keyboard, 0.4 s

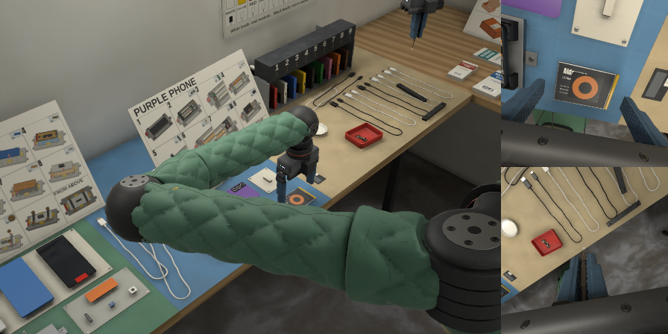R 474 690 1442, 0 100 0, 93 0 36, 9. L 118 951 1065, 0 100 -1, 72 0 69, 102. Base. Camera 994, 0 64 77, 100 0 0

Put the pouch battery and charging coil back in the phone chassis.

R> r1 s1 x8 L> d1
